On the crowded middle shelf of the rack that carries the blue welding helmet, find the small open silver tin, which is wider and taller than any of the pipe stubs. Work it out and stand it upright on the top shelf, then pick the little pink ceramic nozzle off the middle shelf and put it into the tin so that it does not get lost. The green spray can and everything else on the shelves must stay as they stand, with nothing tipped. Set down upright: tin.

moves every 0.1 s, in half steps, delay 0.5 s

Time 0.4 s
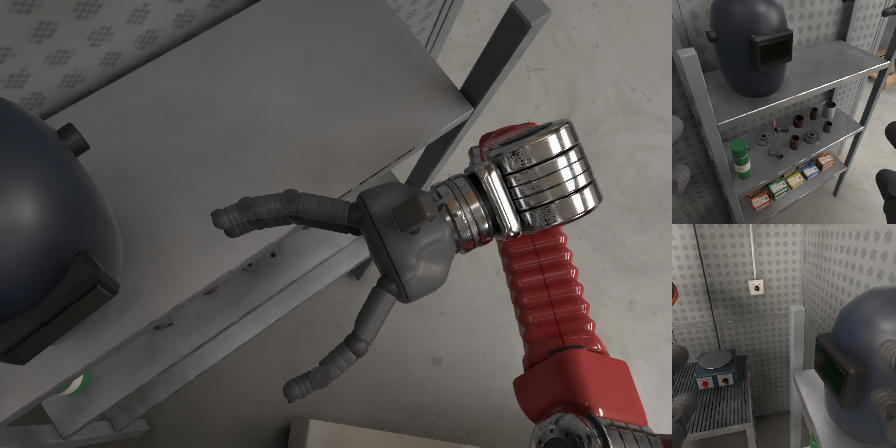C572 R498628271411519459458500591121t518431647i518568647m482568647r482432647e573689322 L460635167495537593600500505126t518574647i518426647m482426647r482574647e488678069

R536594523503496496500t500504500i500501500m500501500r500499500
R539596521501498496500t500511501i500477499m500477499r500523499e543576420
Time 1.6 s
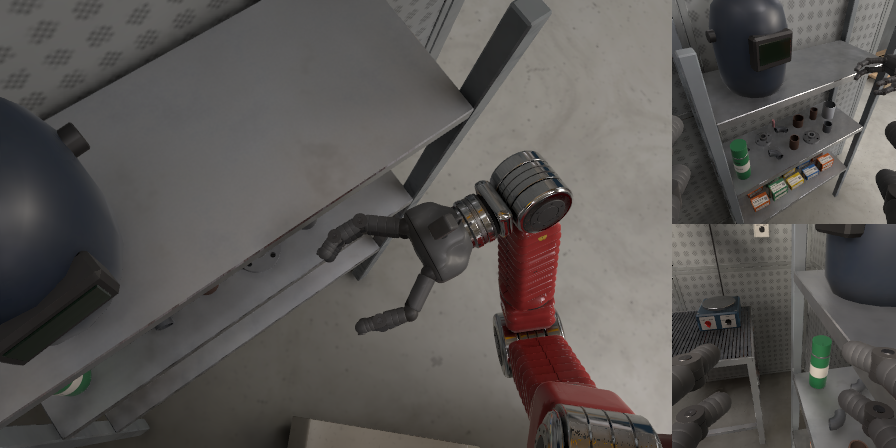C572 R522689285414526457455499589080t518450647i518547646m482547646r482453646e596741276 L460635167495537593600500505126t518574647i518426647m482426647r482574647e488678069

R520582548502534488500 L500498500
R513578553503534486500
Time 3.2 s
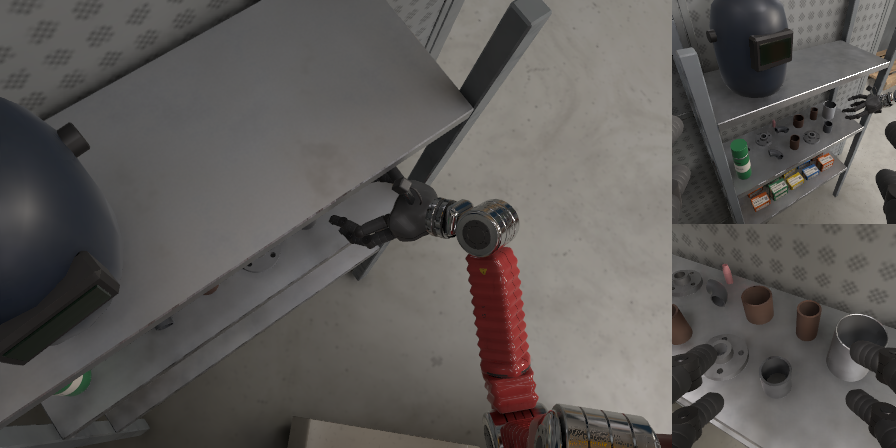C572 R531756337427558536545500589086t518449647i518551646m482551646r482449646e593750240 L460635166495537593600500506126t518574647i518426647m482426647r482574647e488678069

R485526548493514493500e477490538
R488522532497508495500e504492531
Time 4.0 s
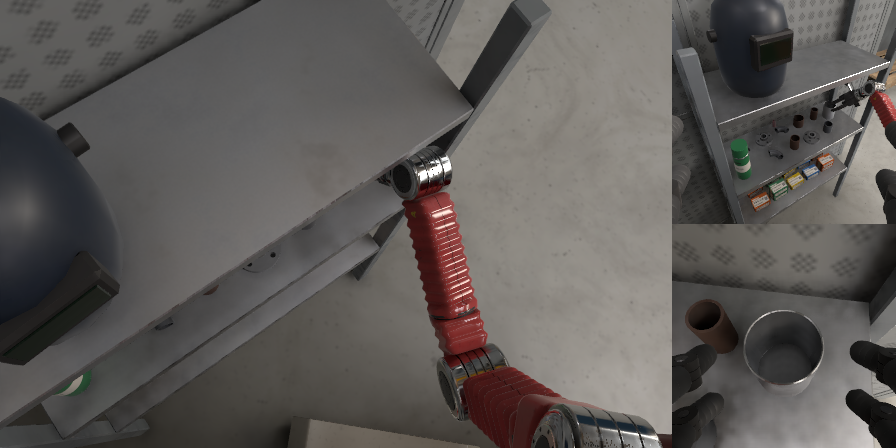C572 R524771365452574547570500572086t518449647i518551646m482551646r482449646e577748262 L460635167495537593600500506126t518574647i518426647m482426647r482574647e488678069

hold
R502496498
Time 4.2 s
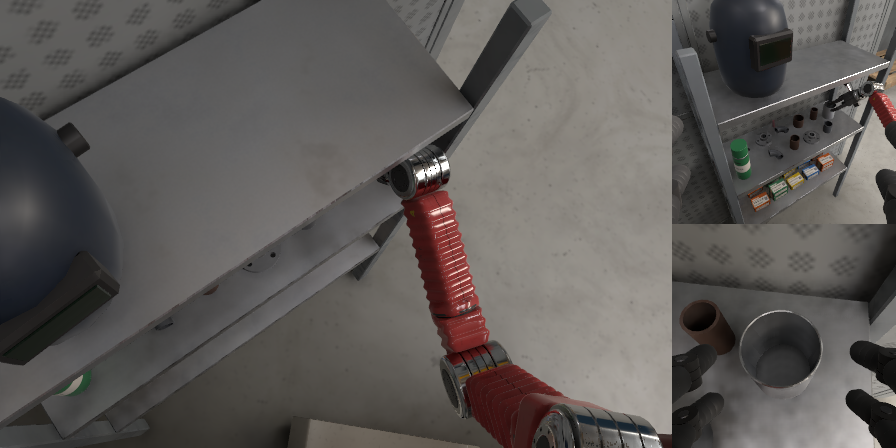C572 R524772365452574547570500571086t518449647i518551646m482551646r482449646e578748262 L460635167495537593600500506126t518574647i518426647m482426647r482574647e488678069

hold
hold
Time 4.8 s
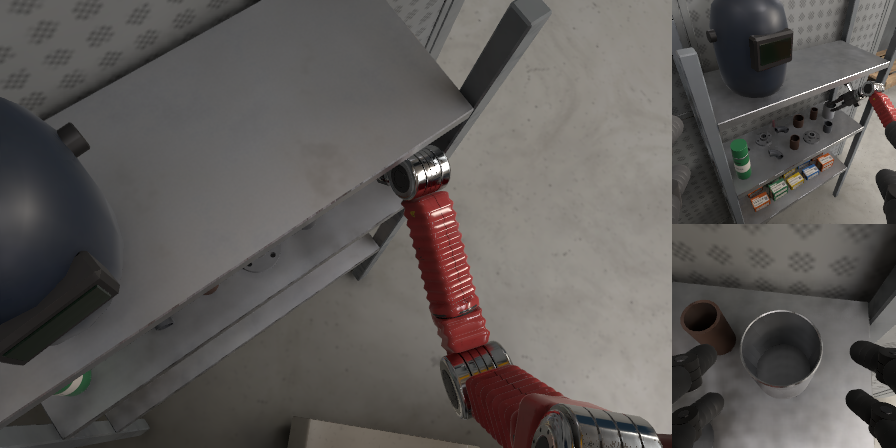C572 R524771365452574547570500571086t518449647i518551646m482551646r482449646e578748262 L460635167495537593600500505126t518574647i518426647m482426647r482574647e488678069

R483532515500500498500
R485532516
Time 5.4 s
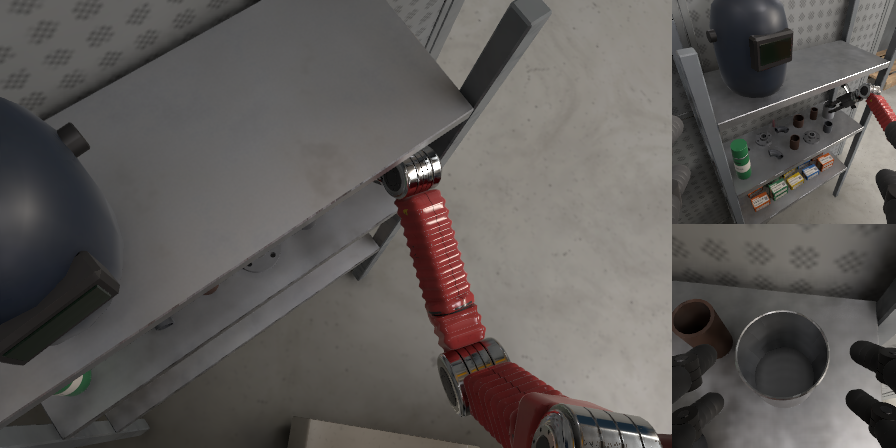C572 R521778367452574547570500571086t518449647i518551646m482551646r482449646e576748264 L460635167495537593600500506126t518574647i518426647m482426647r482574647e488678069

hold
hold
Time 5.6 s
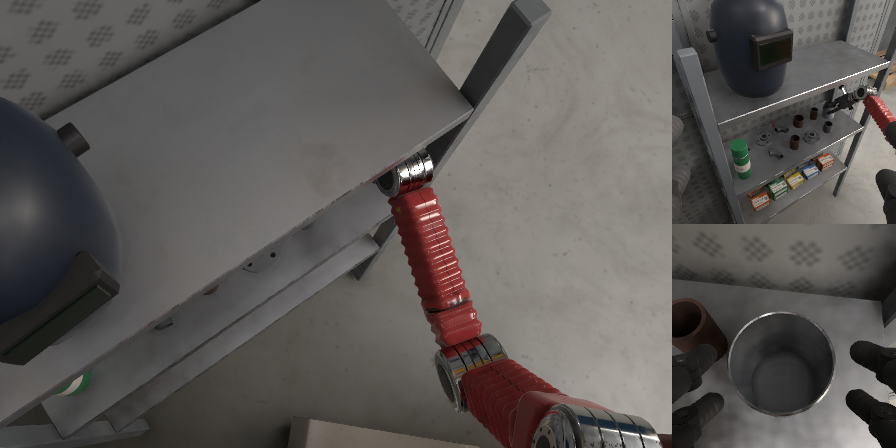C572 R519780369453575547570500571086t518449647i518551646m482551646r482449646e576747264 L460635167495537593600500506126t518574647i518426647m482426647r482574647e488678069

hold
Rt500505500i500496500m500496500r500504500
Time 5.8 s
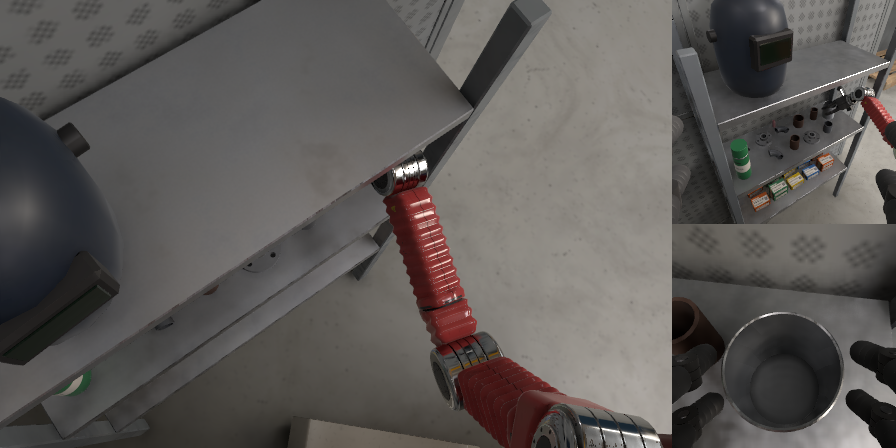C572 R518784370453575547570500571086t518449647i518551646m482551646r482449646e574747265 L460635167495537593600500506126t518574647i518426647m482426647r482574647e488678069

Rt500509500i500492500m500492500r500508500
Rt500512500i500489500m500489500r500511500
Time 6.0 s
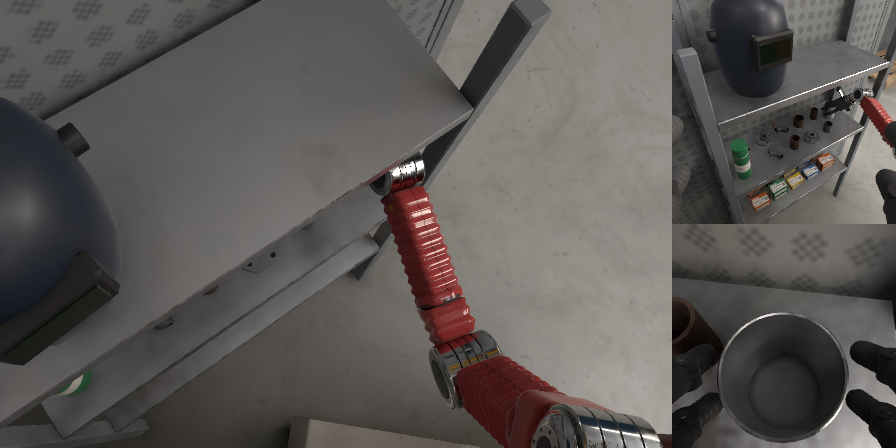C572 R517784370453575547570500571086t518449647i518551646m482551646r482449646e573747266 L460635167495537593600500506126t518574647i518426647m482426647r482574647e488678069

Rt500509500i500488500m500488500r500512500
Ri500489500m500489500r500511500
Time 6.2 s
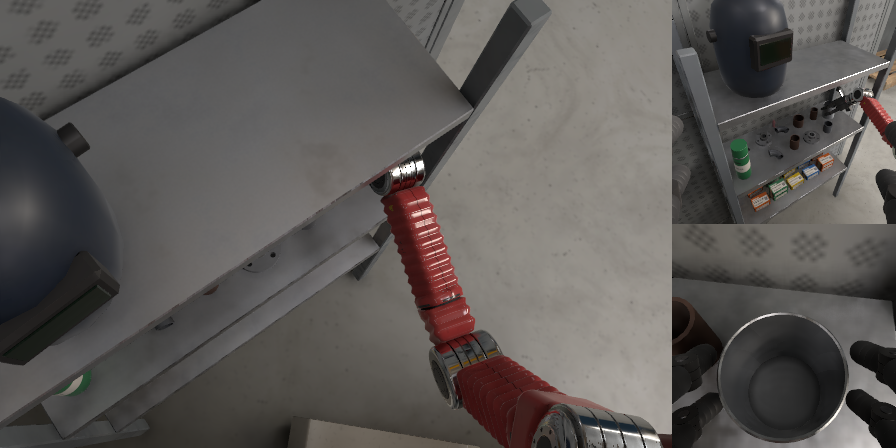C572 R517784370453575547570500571086t518449647i518551646m482551646r482449646e573747266 L460635167495537593600500506126t518574647i518426647m482426647r482574647e488678069

Rt500503500i500495500m500495500r500505500
Rt500502500
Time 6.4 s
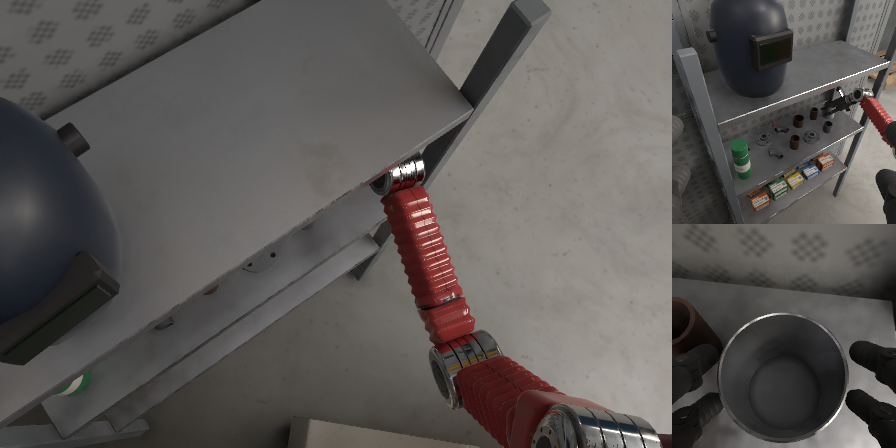C572 R517784370453575547570500571083t518451647i518550646m482550646r482450646e573747266 L460635167495537593600500506126t518574647i518426647m482426647r482574647e488678069

Rt500507499i500490499m500491499r500511499
Rt500511498i500483497m500484497r500517497
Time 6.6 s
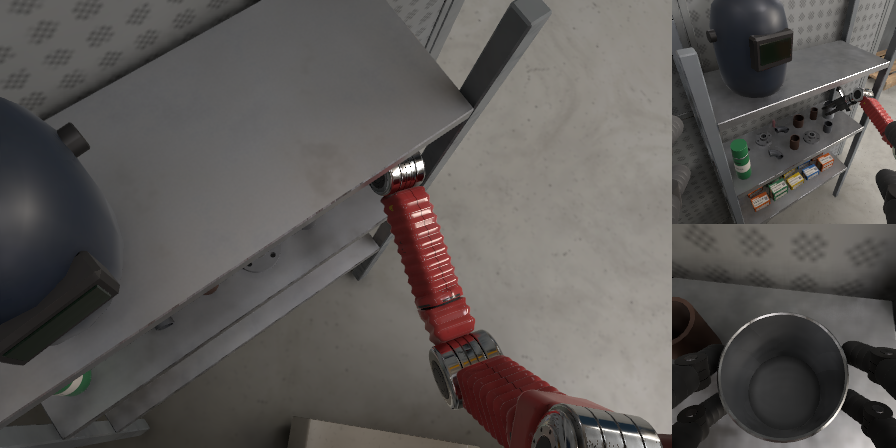C572 R518784370453575547570500571068t518459647i518543646m482543646r482457646e573747266 L460635167495537593600500505126t518574647i518426647m482426647r482574647e488678069

Rt500512498i500482497m500482497r500519497
Ri500482497
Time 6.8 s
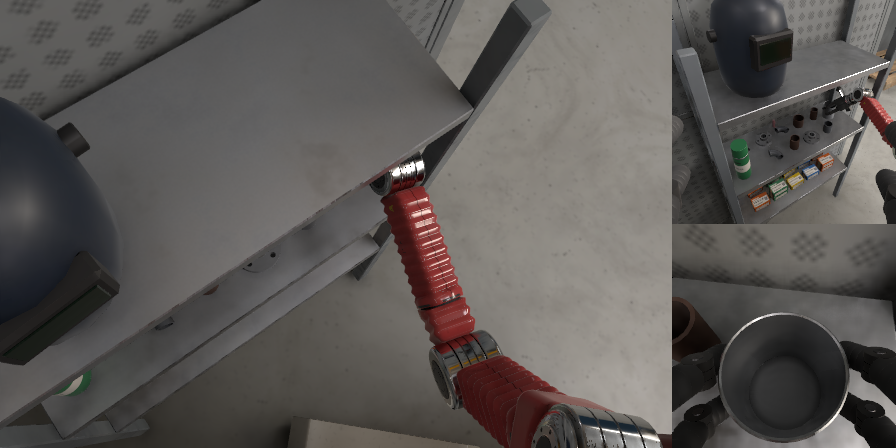C572 R518784370453575547570500571064t518460647i518540646m482539646r482460646e573747266 L460635167495537593600500505126t518574647i518426647m482426647r482574647e488678069

hold
hold
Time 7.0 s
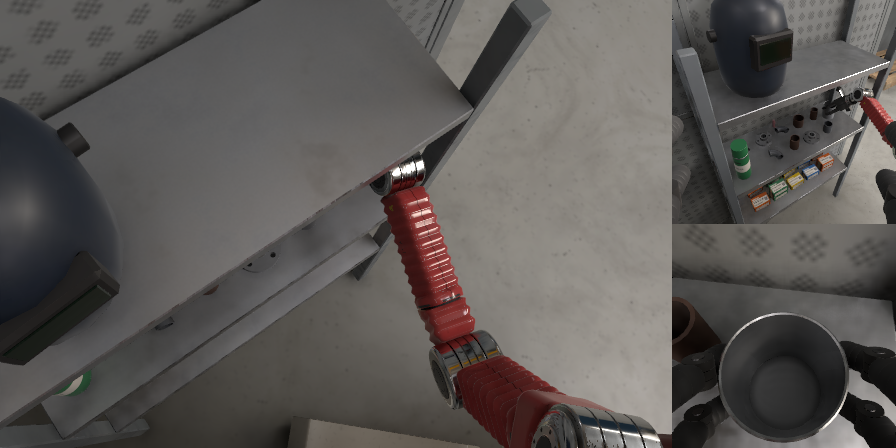C572 R518784370453575547570500571064t518460647i518540647m482539646r482460646e574747266 L460635167495537593600500505126t518574647i518426647m482426647r482574647e488678069

R508482489500502500500e517502495
R516466477500506500500e533506486
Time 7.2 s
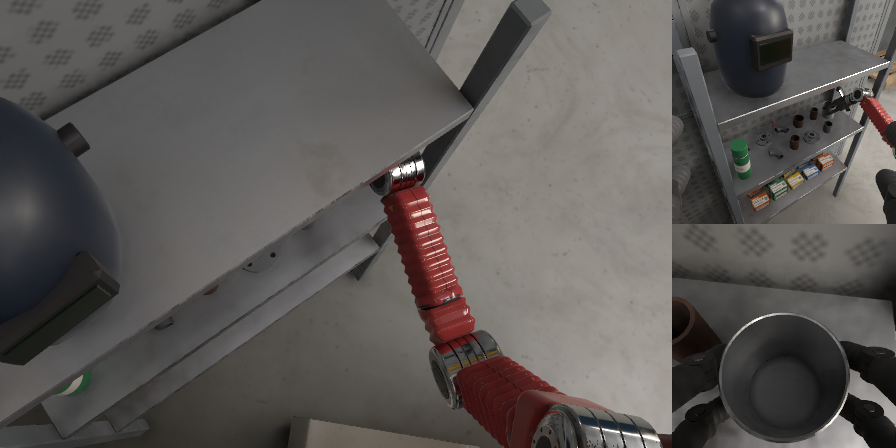C572 R518784370453575547570500571061t518462646i518539646m482538646r482461646e574747266 L460635167495537593600500505126t518574647i518426647m482426647r482574647e488678069

R530456457500510500500
R541452440500512502500
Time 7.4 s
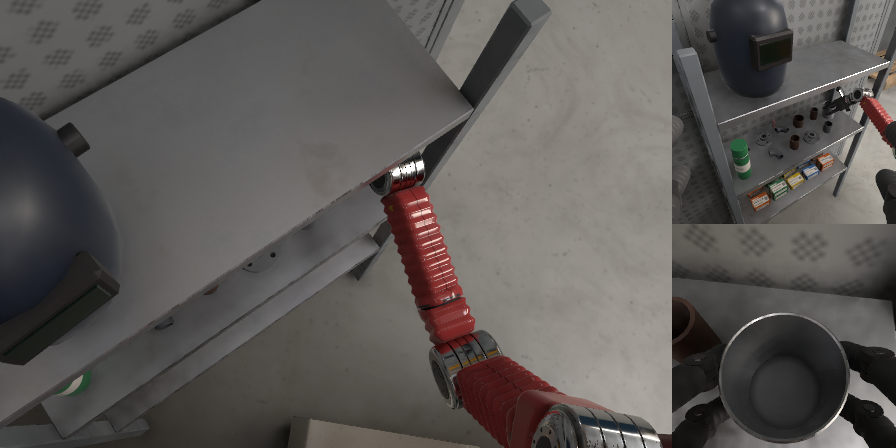C572 R518784370453575547570500571061t518462646i518539646m482538646r482461646e574747266 L460635167495537593600500505126t518574647i518426647m482426647r482574647e488678069

R549450430500512502500
R556450425500510500500e529512428
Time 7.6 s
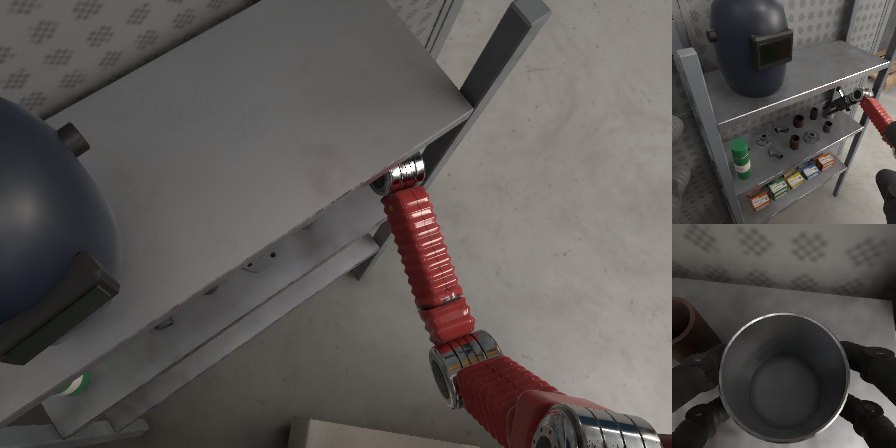C572 R518783369453575547571500571061t518462646i518539646m482538646r482461646e575747265 L460635167495537593600500506126t518574647i518426647m482426647r482574647e488678069

R560450428e534506435
R562448430e545502445
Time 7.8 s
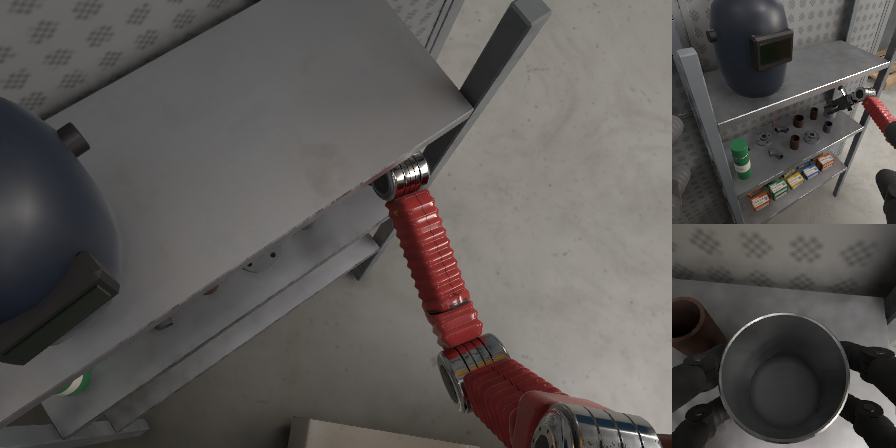C572 R520780367454575548572499569061t518462646i518539646m482538646r482461646e577747264 L460635167495537593600500505126t518574647i518426647m482426647r482574647e488678069

R561444434500492500500e556496459
R562440436500484500500e566490471
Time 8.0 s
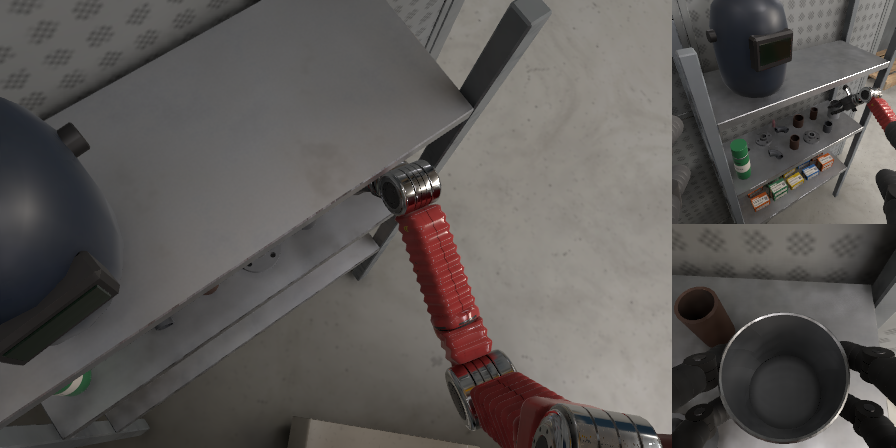C572 R526773358457574551576500565061t518462646i518539646m482538646r482461646e582750254 L460635167495537593600500505126t518574647i518426647m482426647r482574647e488678069

R561434444500476500500e574484487
R558428450498470500500e577480504
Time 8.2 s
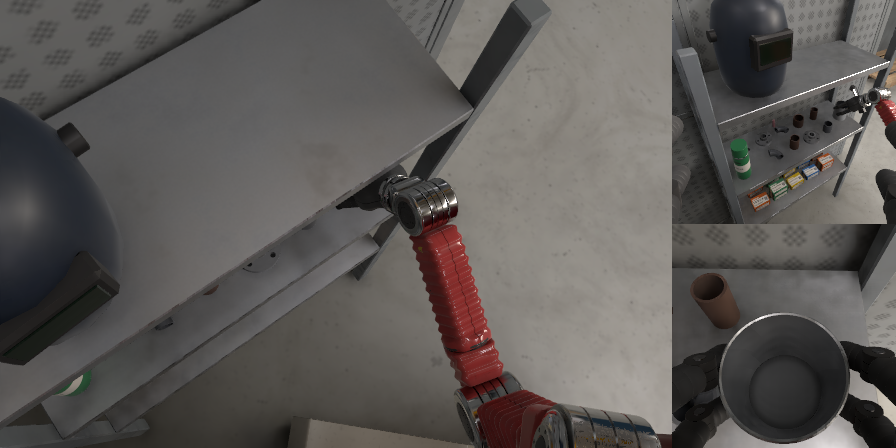C572 R533768350458574552578500563061t518462646i518539646m482538646r482461646e586751247 L460635167495537593600500505126t518574647i518426647m482426647r482574647e488678069

R553420453498466500500e578476518
R548416460500466500500e572474531
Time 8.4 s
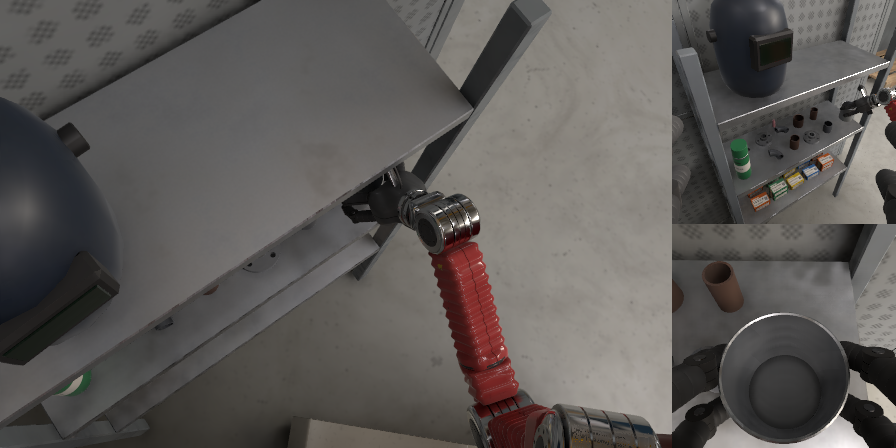C572 R539762342457574551576500564061t518462646i518539646m482538646r482461646e592750242 L460635167495537593600500505126t518574647i518426647m482426647r482574647e488678069

R541410465500466500500e565472546
R536400470500464502500e580458561
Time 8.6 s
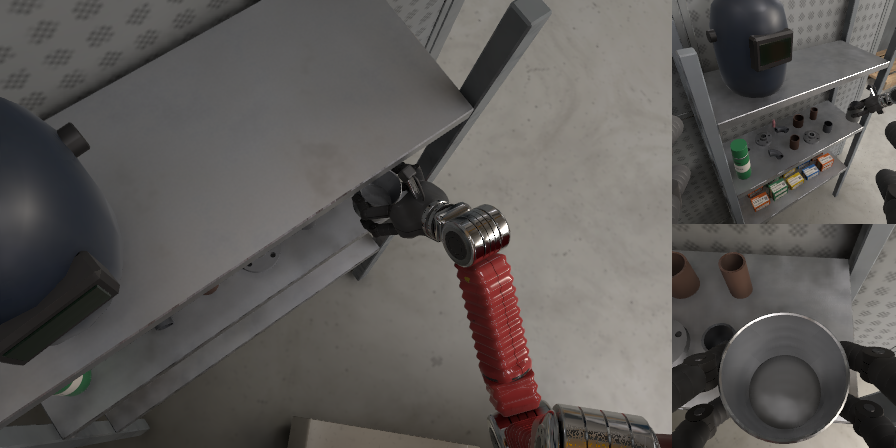C572 R544758337454574549573500568061t518462646i518539646m482538646r482461646e595750240 L460635167495537593600500505126t518574647i518426647m482426647r482574647e488678069

R527398474500466502500e603432572
R520394477500466500500e604416576
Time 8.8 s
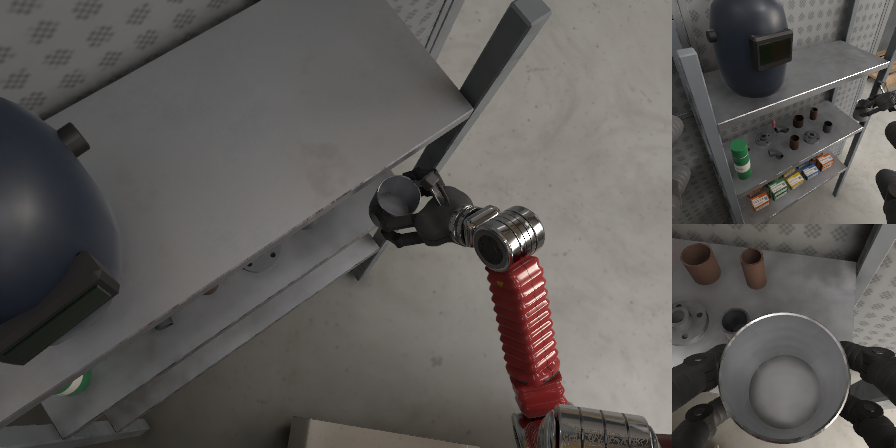C572 R550750332449575543564500576061t518462646i518539646m482538646r482461646e604748240 L460635167495537593600500505126t518574647i518426647m482426647r482574647e488678069

R512394480500468500500e590408577
R501396484500472502500e557418579
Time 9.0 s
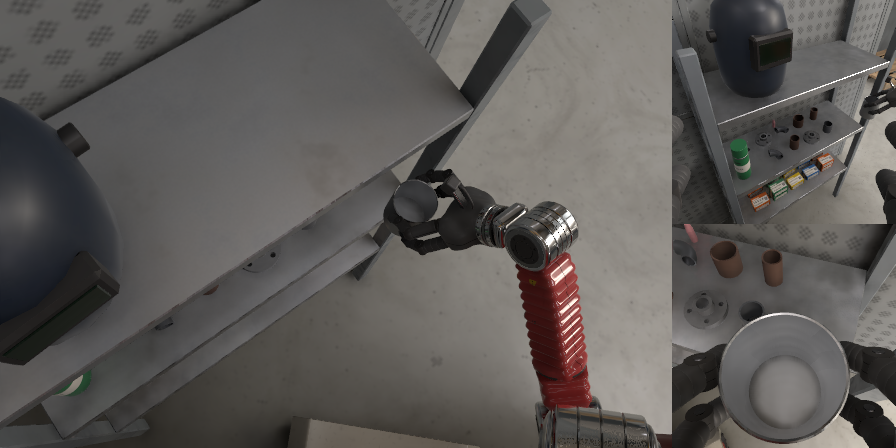C572 R556738326443575535552500585061t518462646i518539646m482538646r482461646e615743246 L460635166495537593600500505126t518574647i518426647m482426647r482574647e488678069

R491396484500474502500
R482396487500476500500
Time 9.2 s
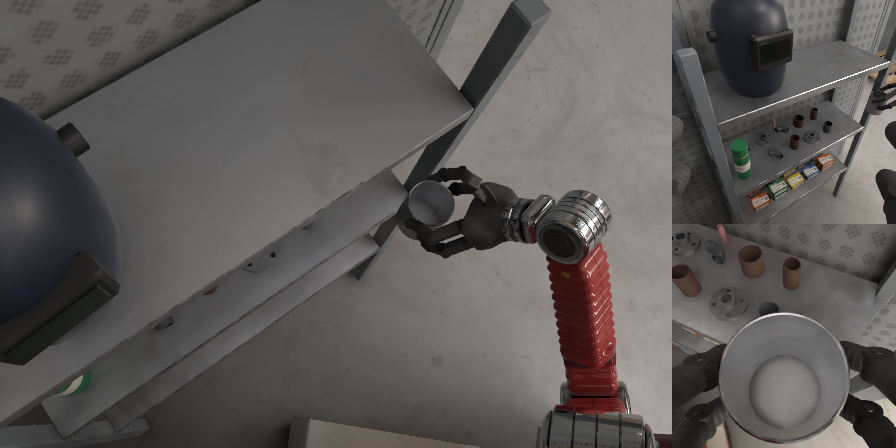C572 R558728323439574528541500591061t518462646i518539646m482538646r482461646e625737253 L460635167495537593600500505126t518574647i518426647m482426647r482574647e488678069

R472398489500480500500
R461402491500482502500
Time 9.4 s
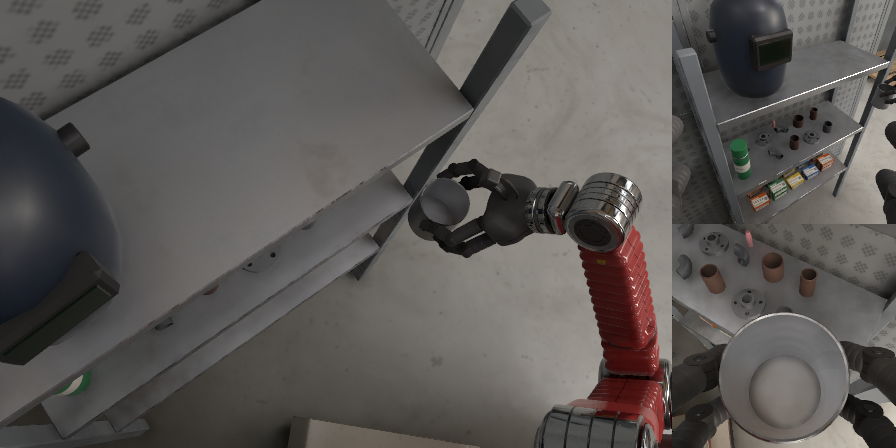C572 R560716320437575520530500595061t518462646i518539646m482538646r482461646e635727261 L460635167495537593600500505126t518574647i518426647m482426647r482574647e488678069

R446410496500484502500
R432422504500488500500
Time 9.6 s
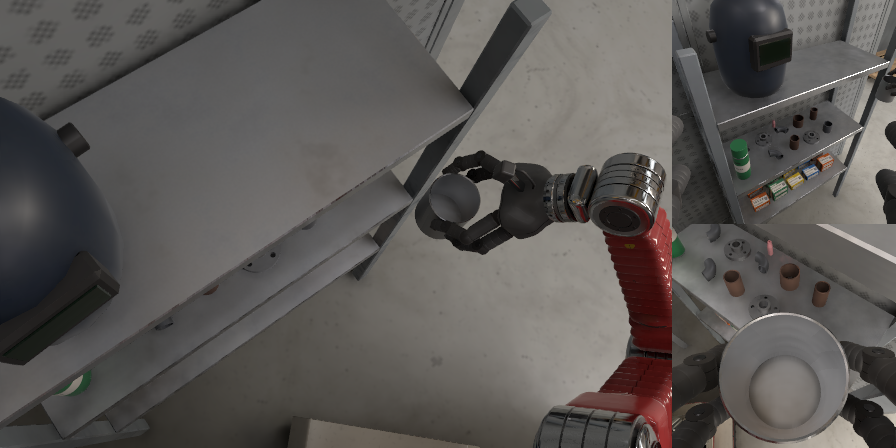C572 R559705318435575514521500598061t518462646i518539646m482538646r482461646e639720270 L460635166495537593600500505126t518574647i518426647m482426647r482574647e488678069

R416436513500490500500
R409452520500492502500
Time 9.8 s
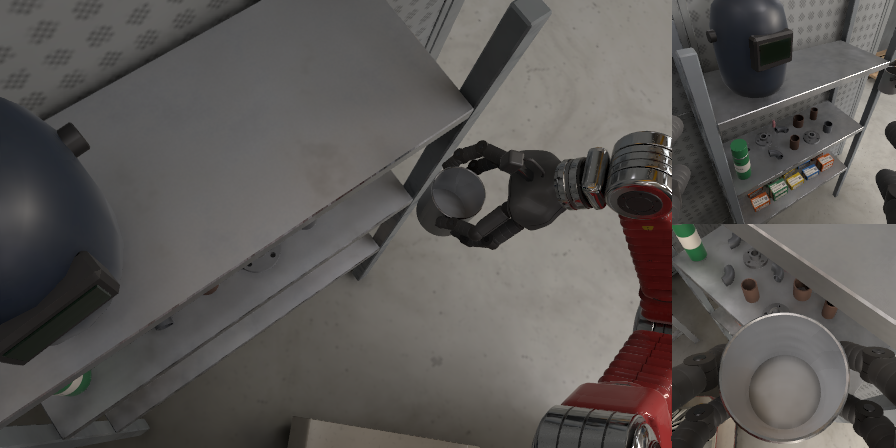C572 R556694317434575509513500599061t518462646i518539646m482538646r482461646e638713281 L460635167495537593600500505126t518574647i518426647m482426647r482574647e488678069

R407470528500494502500
R406484534500494500500
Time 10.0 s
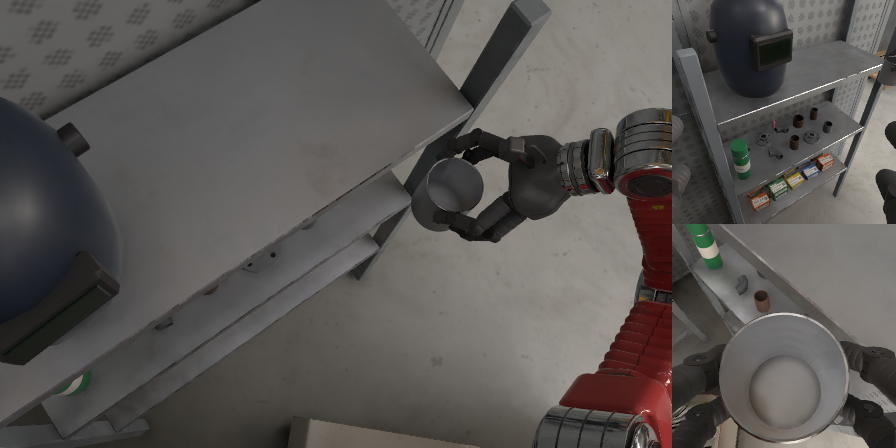C572 R551685316433574505507500600061t518462646i518539646m482538646r482461646e635706292 L460635166495537593600500506126t518574647i518426647m482426647r482574647e488678069

R408496536
R412504537502498502500
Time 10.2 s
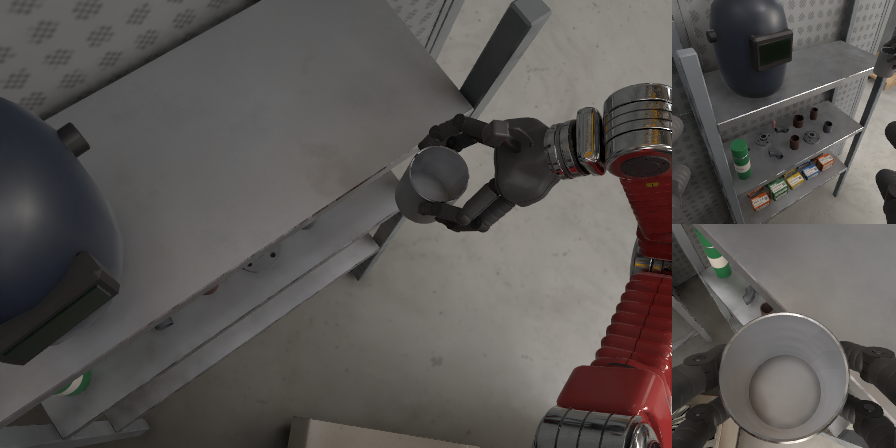C572 R542678317434575502503500600061t518462646i518539646m482538646r482461646e629698302 L460635167495537593600500506126t518574647i518426647m482426647r482574647e488678069

R427512533502498502500
R444516528
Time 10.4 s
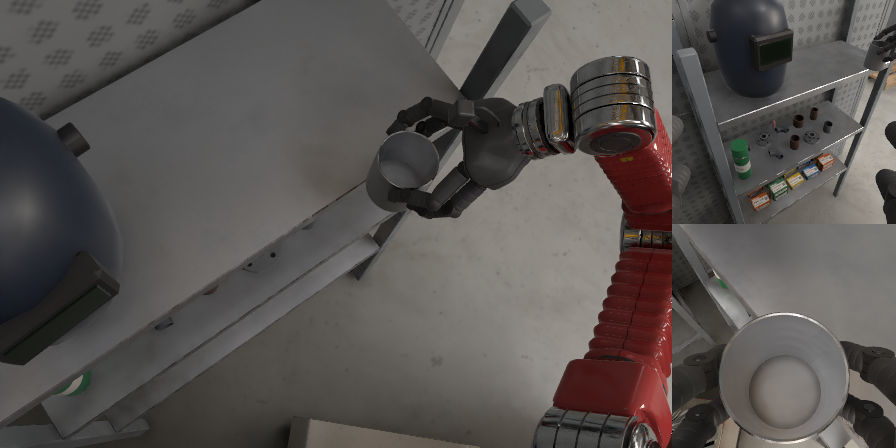C572 R534675319433575500501500600061t518462646i518539646m482538646r482461646e626695306 L460635167495537593600500506126t518574647i518426647m482426647r482574647e488678069

R462518521
R475518514
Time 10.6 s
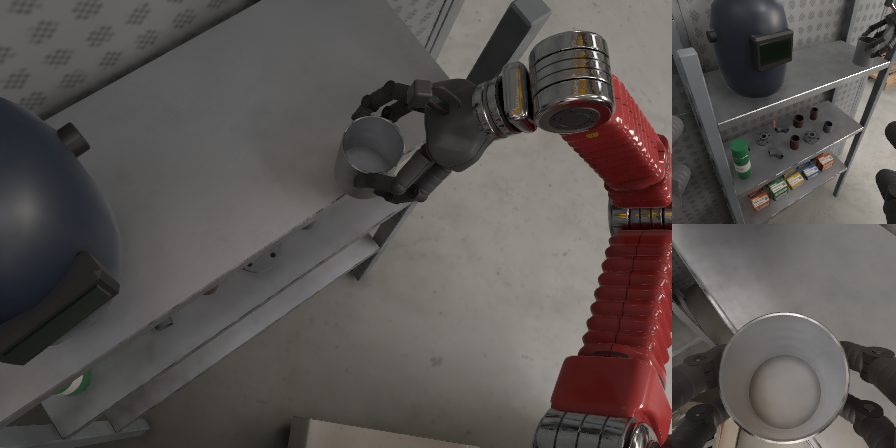C572 R524674323434575498498501600061t518462646i518539646m482538646r482461646e620689312 L460635167495537593600500506126t518574647i518426647m482426647r482574647e488678069

R491512506
R500502502
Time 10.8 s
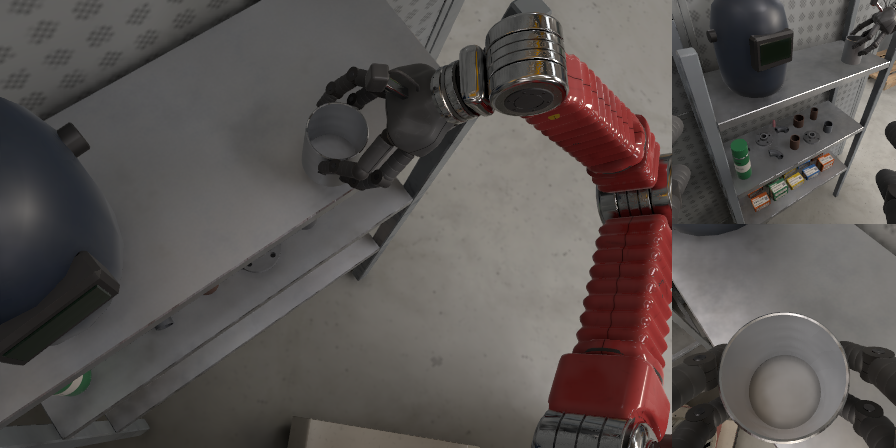C572 R514675327434575498497501600061t518462646i518539646m482538646r482461646e615685316 L460635167495537593600500506126t518574647i518426647m482426647r482574647e488678069

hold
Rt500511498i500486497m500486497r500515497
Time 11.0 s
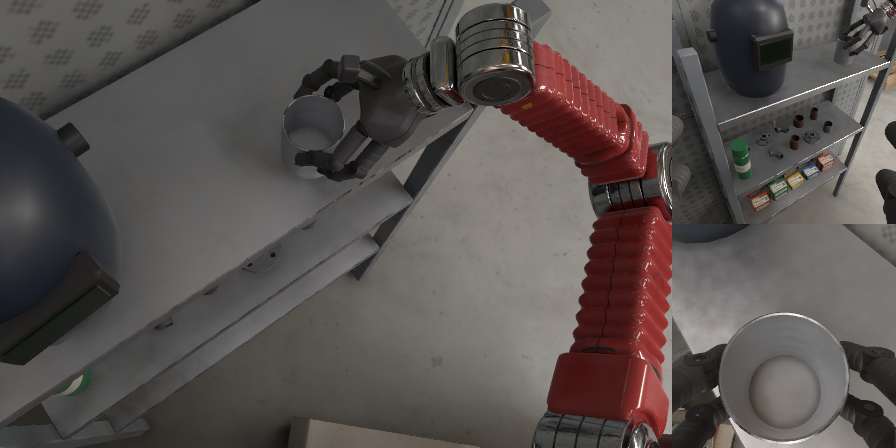C572 R508677329434575498497500600061t518462646i518539646m482538646r482461646e612683318 L460635167495537593600500506126t518574647i518426647m482426647r482574647e488678069

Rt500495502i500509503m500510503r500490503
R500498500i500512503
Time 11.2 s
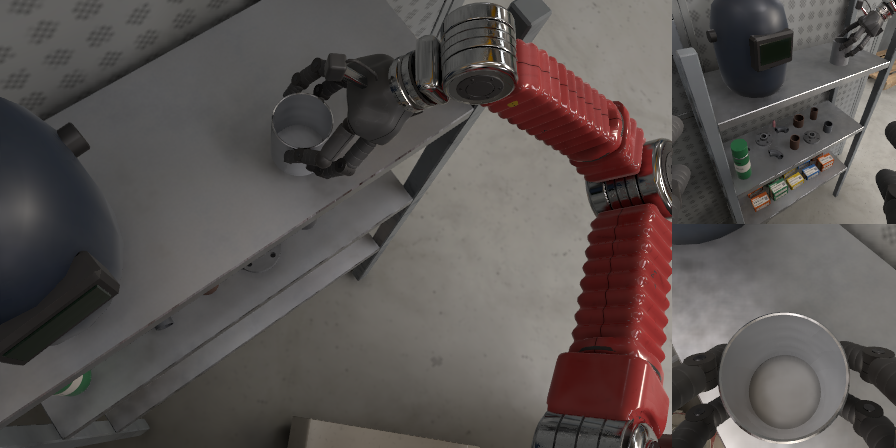C572 R506679331434575498497500600058t519463646i518537646m482538646r482462646e611682318 L460635167495537593600500506126t518574647i518426647m482426647r482574647e488678069

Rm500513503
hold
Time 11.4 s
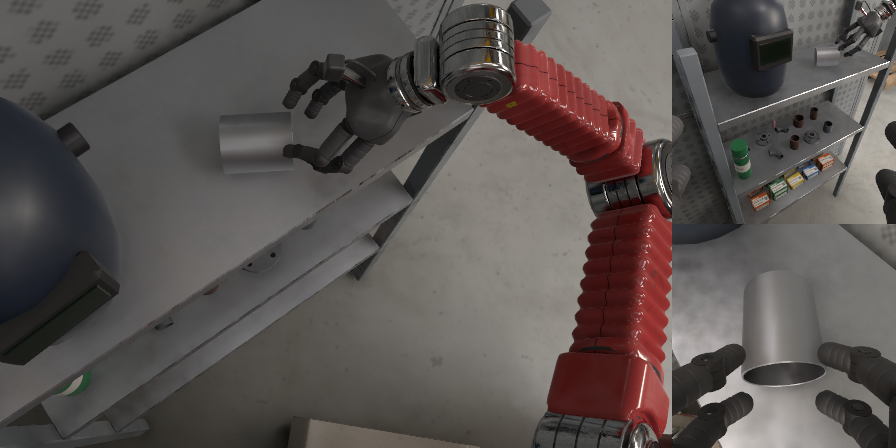C572 R506679331433575498497500600037t518471645i518524644m482524644r482476644e611682318 L460635167495537593600500506126t518574647i518426647m482426647r482574647e488678069

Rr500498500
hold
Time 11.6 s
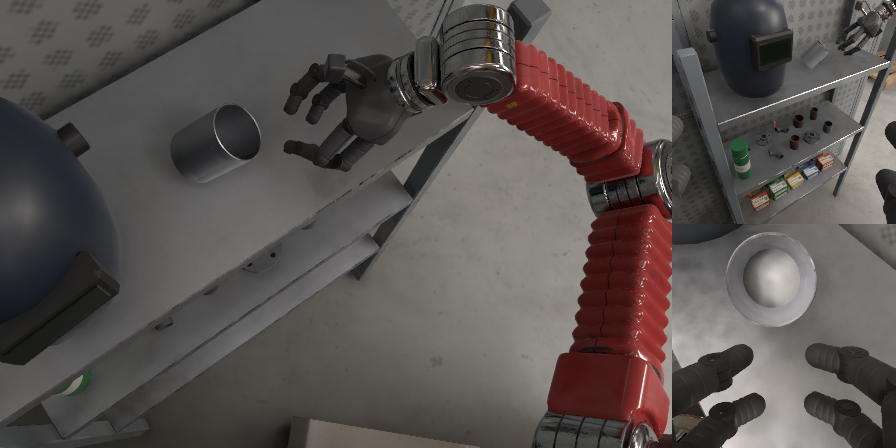C572 R506679331433575498497500600029t518475644i518520643m482520643r482481643e611682318 L460635167495537593600500506126t518574647i518426647m482426647r482574647e488678069

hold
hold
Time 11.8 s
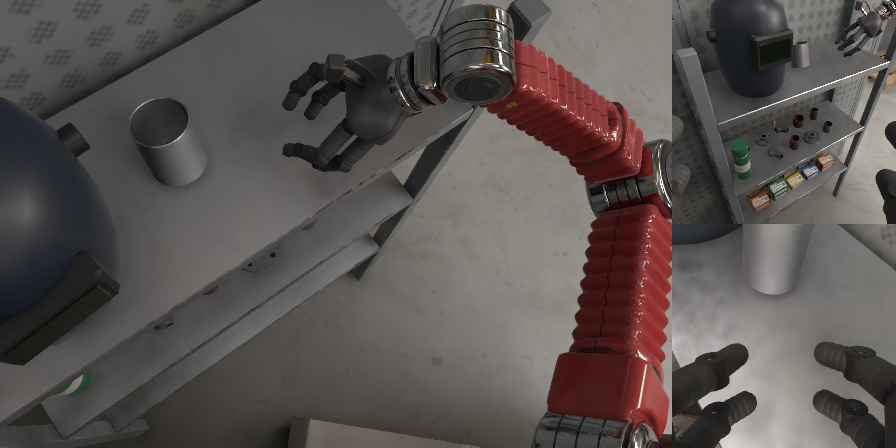C572 R506679331433575498497500600048t518467647i518531646m482531647r482469647e611682318 L460635167495537593600500505126t518574647i518426647m482426647r482574647e488678069

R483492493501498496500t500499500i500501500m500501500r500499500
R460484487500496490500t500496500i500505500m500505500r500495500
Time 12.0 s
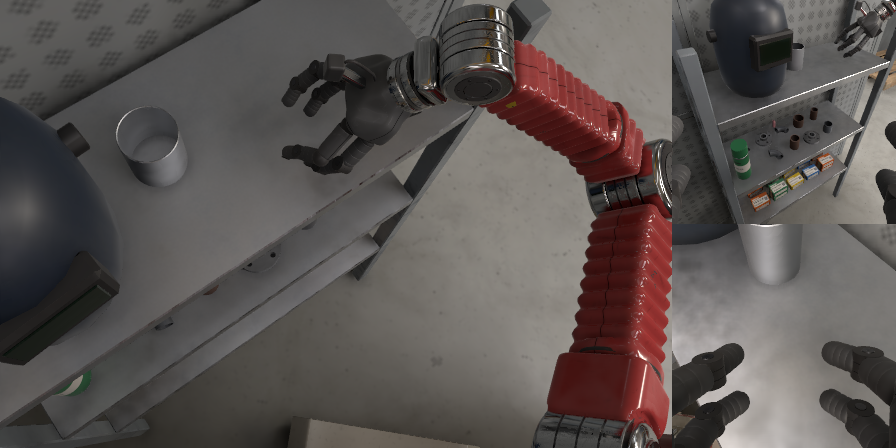C572 R506679331433575498497500600050t518467647i518533646m482533647r482467647e611682318 L460635167495537593600500505126t518574647i518426647m482426647r482574647e488678069

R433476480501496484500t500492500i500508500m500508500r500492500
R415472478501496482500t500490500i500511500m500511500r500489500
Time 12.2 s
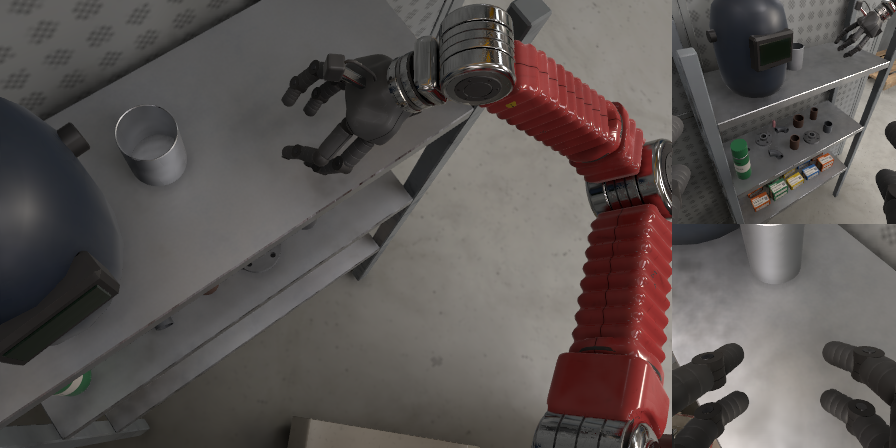C572 R506679331433575498497500600051t518467647i518533646m482533647r482467647e611682318 L460635167495537593600500505126t518574647i518426647m482426647r482574647e488678069

R407472485501494482500t500489500i500512500m500512500r500488500
R407472495501492482500t500489500i500511500m500511500r500489500
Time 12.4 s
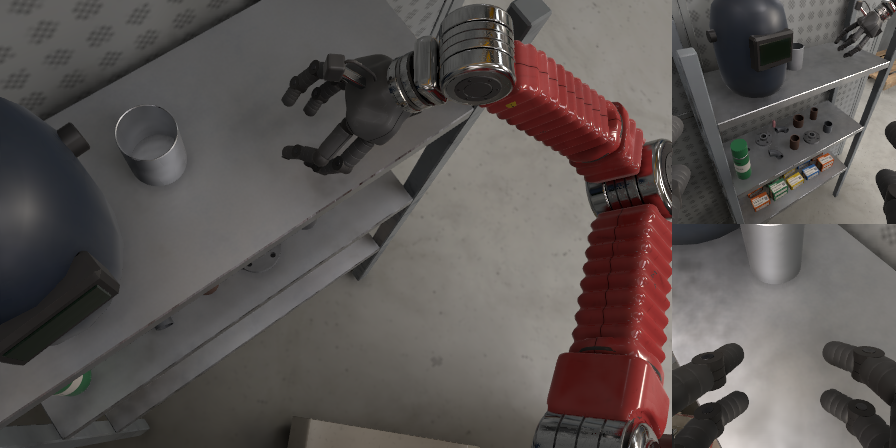C572 R505679330434575498497500600051t518466647i518533646m482533647r482467647e610681319 L460635167495537593600500505126t518574647i518426647m482426647r482574647e488678069

R419478508503490484500
R432486514502490488500
